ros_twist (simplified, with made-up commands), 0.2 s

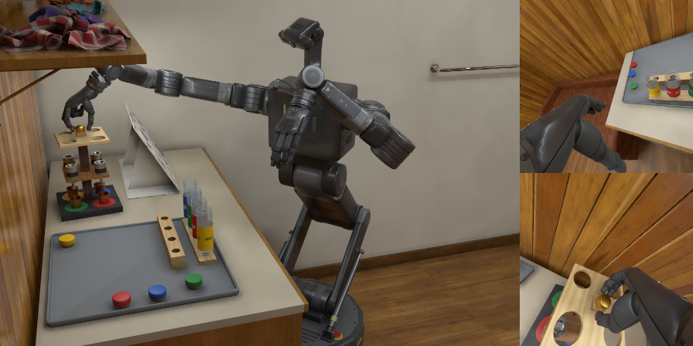R 555 -588 1108, 0 0 -100, 65 -76 0, 34, tips 15 22 124, 24 71 125, 6 71 125, -10 40 66, -22 39 59. L 499 149 1135, -1 0 -100, -100 0 1, 96, tips 15 12 123, 21 -106 124, 4 -106 125, -13 -107 122, -28 -104 102. Base. Camera 1766 796 1665, -80 -46 -38, -50 86 1

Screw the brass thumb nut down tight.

right_twist: {linear: {x: 0.006, y: -0.002, z: -0.002}, angular: {x: 0.00, y: 0.00, z: 0.00}}
right_gripper: {position: 0.025}
right_thumb: {thumb_x: 0.002, thumb_y: 0.012, thumb_z: 0.000}
right_index: {index_x: 0.000, index_y: -0.012, index_z: 0.000}
right_middle: {middle_x: 0.000, middle_y: -0.010, middle_z: 0.000}
right_ring: {ring_x: 0.000, ring_y: 0.000, ring_z: 0.000}
right_little: {little_x: 0.000, little_y: 0.000, little_z: 0.000}
left_twist: {linear: {x: 0.000, y: 0.000, z: 0.000}, angular: {x: 0.00, y: 0.00, z: 0.00}}
left_gripper: {position: 0.096}
left_thumb: {thumb_x: 0.000, thumb_y: 0.000, thumb_z: 0.000}
left_index: {index_x: 0.000, index_y: 0.000, index_z: 0.000}
left_middle: {middle_x: 0.000, middle_y: 0.000, middle_z: 0.000}
left_ring: {ring_x: 0.000, ring_y: 0.000, ring_z: 0.000}
left_little: {little_x: 0.000, little_y: 0.000, little_z: 0.000}
cmd_vel: {linear: {x: 0.000, y: 0.000}, angular: {z: 0.00}}
